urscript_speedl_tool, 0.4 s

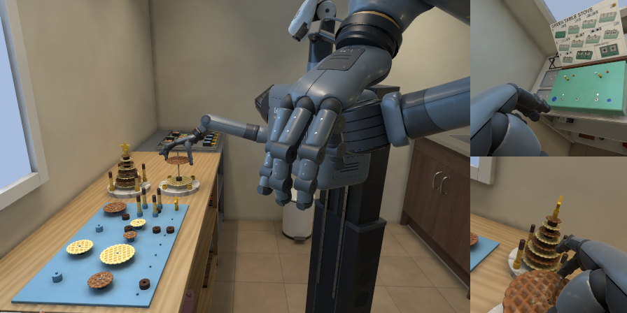R -257 454 1374, -21 92 -33, -97 -17 14, 96, tips 19 -16 121, 32 130 106, 6 105 126, -20 130 104. L 83 120 325, 0 100 0, 73 0 69, 96, tips 17 13 122, 29 -106 123, 6 -107 125, -18 -107 121. Base. Camera 596, 0 30 95, 100 -1 0

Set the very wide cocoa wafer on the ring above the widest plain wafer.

speedl(in_tool([-0.021, -0.004, 0.044, 0.00, 0.00, 0.00]), a=5) # right
rq_move(0) # right
set_thumb([0.000, 0.000, 0.000]) # right
set_index([0.000, 0.000, 0.000]) # right
set_middle([0.000, 0.000, 0.000]) # right
set_ring([0.000, 0.000, 0.000]) # right
speedl(in_tool([0.000, 0.000, 0.000, 0.00, 0.00, 0.00]), a=5) # left
rq_move(0) # left
set_thumb([0.000, 0.000, 0.000]) # left
set_index([0.000, 0.000, 0.000]) # left
set_middle([0.000, 0.000, 0.000]) # left
set_ring([0.000, 0.000, 0.000]) # left
set_base([0.000, 0.000, 0.000])
